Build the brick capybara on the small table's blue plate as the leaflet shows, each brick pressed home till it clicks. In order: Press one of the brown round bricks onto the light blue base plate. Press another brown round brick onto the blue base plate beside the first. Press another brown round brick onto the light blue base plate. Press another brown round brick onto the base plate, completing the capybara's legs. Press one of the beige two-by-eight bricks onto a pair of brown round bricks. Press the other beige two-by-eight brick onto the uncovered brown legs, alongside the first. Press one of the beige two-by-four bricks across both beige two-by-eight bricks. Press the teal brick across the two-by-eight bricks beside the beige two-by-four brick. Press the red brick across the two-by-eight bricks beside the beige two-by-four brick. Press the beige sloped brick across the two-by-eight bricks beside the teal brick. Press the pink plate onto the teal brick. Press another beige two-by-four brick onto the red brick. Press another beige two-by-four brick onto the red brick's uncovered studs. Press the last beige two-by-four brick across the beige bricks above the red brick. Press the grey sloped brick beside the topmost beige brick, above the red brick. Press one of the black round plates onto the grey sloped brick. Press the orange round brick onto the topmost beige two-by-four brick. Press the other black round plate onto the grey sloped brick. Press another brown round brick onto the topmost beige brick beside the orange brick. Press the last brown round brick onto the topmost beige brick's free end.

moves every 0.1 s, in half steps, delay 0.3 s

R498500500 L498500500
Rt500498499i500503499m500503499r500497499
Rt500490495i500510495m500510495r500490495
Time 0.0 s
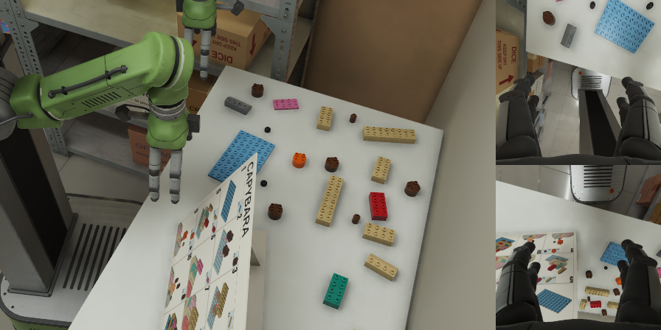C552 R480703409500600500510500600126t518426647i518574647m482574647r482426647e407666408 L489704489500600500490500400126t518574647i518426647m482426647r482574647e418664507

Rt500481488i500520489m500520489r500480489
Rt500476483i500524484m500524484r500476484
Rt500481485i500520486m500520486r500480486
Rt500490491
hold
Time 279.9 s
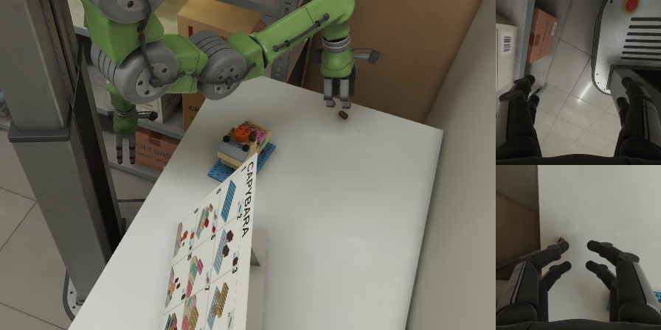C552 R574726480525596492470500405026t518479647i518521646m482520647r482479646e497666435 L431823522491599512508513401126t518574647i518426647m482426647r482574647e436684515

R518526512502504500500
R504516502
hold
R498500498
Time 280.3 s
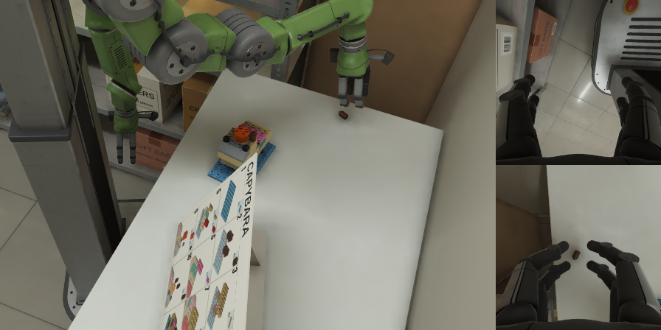C552 R583733487524597491465499406026t518479647i518521646m482521647r482479646e508660444 L431823523491599512507512401126t518574647i518426647m482426647r482574647e436684515

hold
hold
R498508502
R498520506
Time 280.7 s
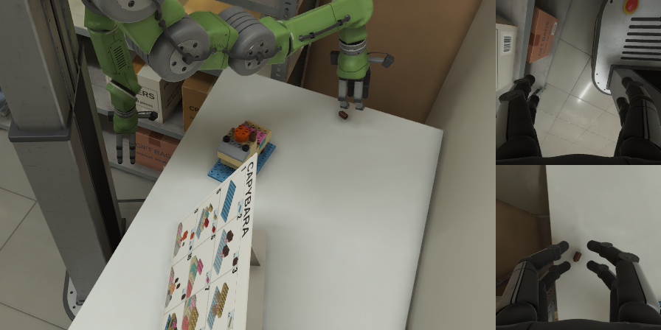C552 R584734487524597491465500406026t518479647i518521646m482521647r482479646e510660445 L431823522491599512508513401126t518574647i518426647m482426647r482574647e436684515

R498530506
R498538504
R498538500
R498530498
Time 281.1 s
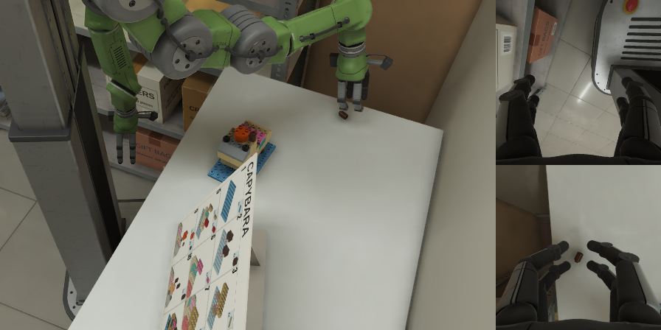C552 R584738489524597491465500406026t518479647i518521646m482521647r482479646e510660446 L431823523491599512507512401126t518574647i518426647m482426647r482574647e436684515

R498516498
R498506498
hold
hold
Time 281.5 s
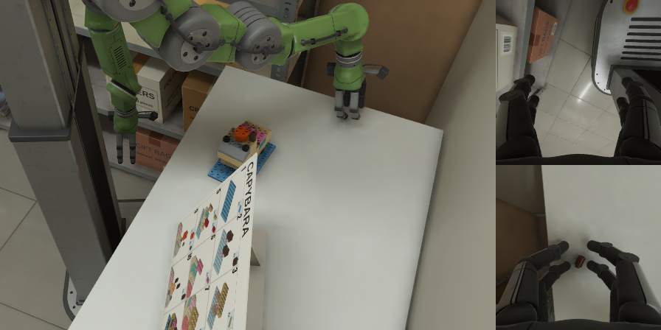C552 R583745489524597491465499406026t518479647i518521646m482521647r482479646e512659448 L431823523491599512507512401126t518574647i518426647m482426647r482574647e436684515

Rm500497500r500503500
R498498498m500485495r500514496
Rm500485495r500515495
Rm500485494r500515494
Rm500486493r500514493
